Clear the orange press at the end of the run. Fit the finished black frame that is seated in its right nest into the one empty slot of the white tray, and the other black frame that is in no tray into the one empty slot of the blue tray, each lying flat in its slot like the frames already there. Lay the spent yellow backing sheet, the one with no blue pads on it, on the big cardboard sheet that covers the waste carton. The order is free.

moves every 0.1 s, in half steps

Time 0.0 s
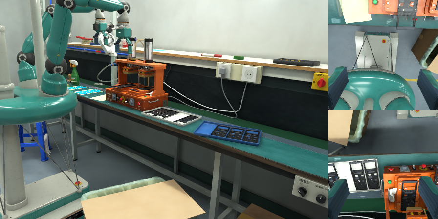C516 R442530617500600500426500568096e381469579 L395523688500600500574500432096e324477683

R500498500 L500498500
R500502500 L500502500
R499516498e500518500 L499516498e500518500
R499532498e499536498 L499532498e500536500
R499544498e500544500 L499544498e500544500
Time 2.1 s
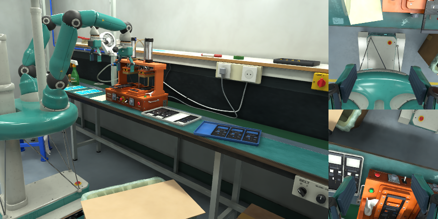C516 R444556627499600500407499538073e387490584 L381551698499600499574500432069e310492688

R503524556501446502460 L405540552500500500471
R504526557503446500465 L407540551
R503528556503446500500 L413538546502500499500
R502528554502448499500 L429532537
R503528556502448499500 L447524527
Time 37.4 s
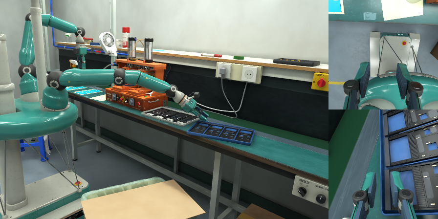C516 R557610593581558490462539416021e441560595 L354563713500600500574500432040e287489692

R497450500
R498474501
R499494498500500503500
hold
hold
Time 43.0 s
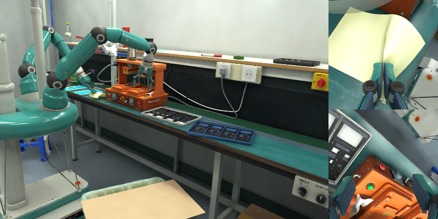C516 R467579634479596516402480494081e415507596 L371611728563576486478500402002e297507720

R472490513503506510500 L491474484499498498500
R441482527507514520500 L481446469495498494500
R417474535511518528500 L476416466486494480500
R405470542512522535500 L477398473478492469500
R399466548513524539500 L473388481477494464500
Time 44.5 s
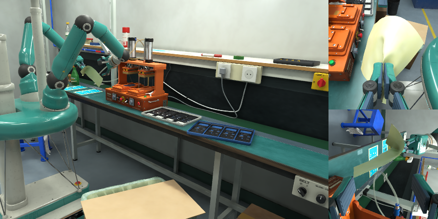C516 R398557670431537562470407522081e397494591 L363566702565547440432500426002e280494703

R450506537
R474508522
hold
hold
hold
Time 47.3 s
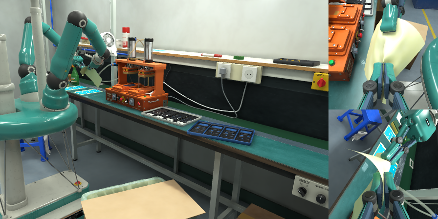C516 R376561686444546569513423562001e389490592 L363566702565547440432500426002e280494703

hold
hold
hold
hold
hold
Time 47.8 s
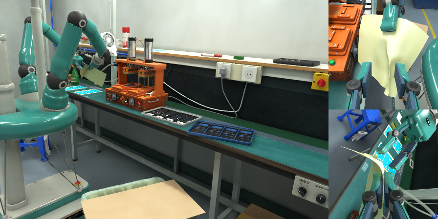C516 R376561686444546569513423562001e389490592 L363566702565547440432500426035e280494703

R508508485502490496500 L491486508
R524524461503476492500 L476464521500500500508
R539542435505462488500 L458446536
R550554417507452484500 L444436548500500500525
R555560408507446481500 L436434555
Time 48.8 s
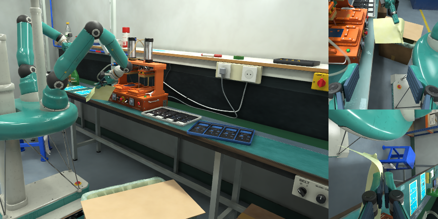C516 R400585646421557521453421540001e409502597 L341545722565547440432500426070e270492697

R561556400504446489500
R562556397502446490500 L500498500
R560554395501446492500
R560552395502446493500
R563552396500446494500
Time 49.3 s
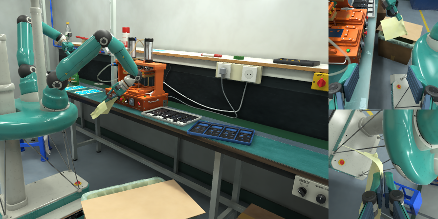C516 R416601619424563485435425510001e420512597 L341544722565547440432500427070e270492698

R566550396499446496500
R566550396499448496500
R565550397497448497500 L499498498
R567548397499446498500
R569548399497446500500
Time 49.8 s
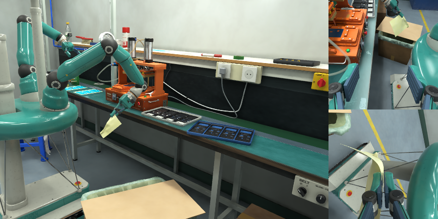C516 R433615590440564452436426480001e427522595 L340544722565547440432500427070e270492698

R569548399497448500500
R571548399498448501500
R573548401497446503500
R573548401495446504500
R573548403495448504500
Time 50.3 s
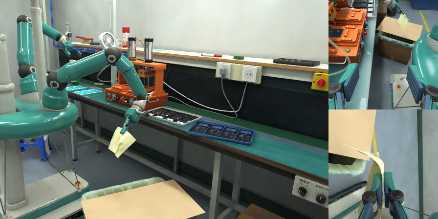C516 R452628563466561428454423456001e433533589 L340544722565547440432500427070e270492698

R574548405495448504500
R575548406497446505500
R577550405495446507500
R575550406492446507500
R576550408492446507500
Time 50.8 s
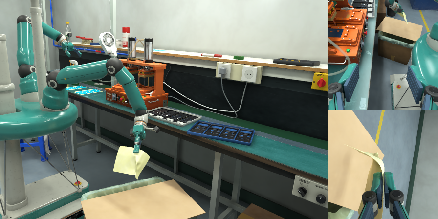C516 R471642537500556417484418445001e436546578 L340544722565547440432500427070e270492698

R578550409494444508500
R576552411492442509500
R575554412491442511500
R572556415489440509500
R547566447492452507500
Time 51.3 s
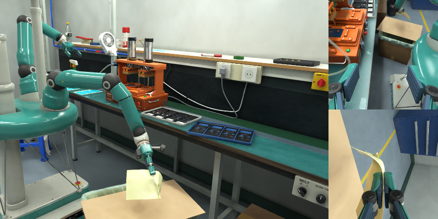C516 R491656512536551422519414453001e434564564 L340544722565547440432500427070e270492698

R509582498497470505500
R485586534498484501500
R472582548
R469574547500498500500
R471566543
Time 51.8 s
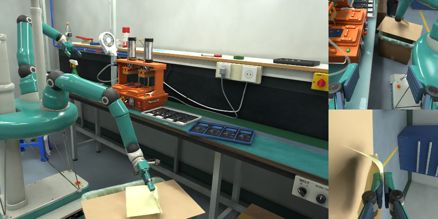C516 R488678518546550427527414457001e433582564 L340544722565547440432500427070e270492698

R474560541
R474556538
R477552535
R478548532
R484534524
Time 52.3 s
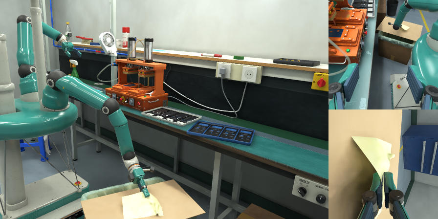C516 R482694528546550427527413458001e432596570 L340544722565547440432500427070e270492698

hold
hold
hold
R499498498500500500522
hold
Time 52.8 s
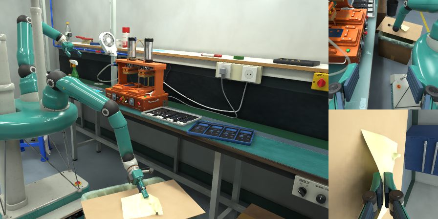C516 R481695530546550427527414457001e431598571 L340544722565547440432500427070e270492698

hold
hold
hold
hold
R497496505
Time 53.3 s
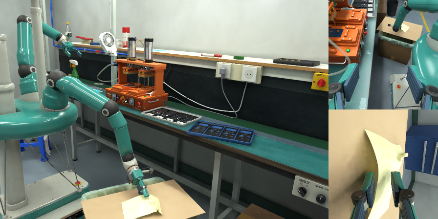C516 R481696530546550427527414458024e431598571 L340544722565547440432500427070e270492698

R485486523
R474472541500500500516
R471446546
R474422538500500500535
R484410527
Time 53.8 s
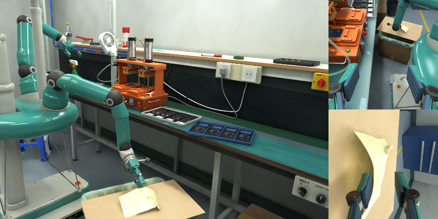C516 R475682540547550427527414457040e436585574 L341544722565547440432500427070e270492698

R489412518500502500536
R492424512
R494442508
R495468504
hold
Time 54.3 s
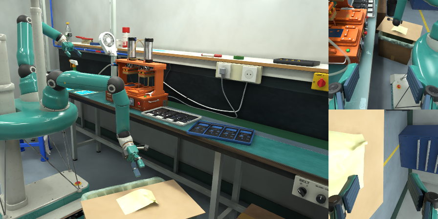C516 R473668542546551427527414457070e438567574 L340544722565547440432500427070e270492698

hold
hold
hold
hold
hold
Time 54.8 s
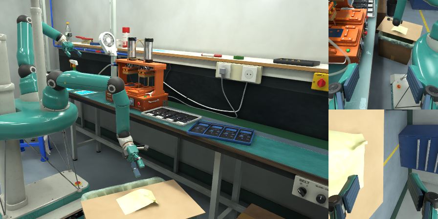C516 R473668542546550427527414457070e438568574 L340544722565547440432500427070e270492698

hold
hold
hold
hold
hold
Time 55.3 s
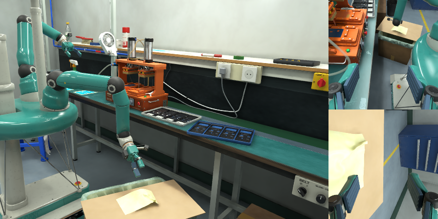C516 R473668542546550427527414457070e438568574 L340544722565547440432500427070e270492698

done
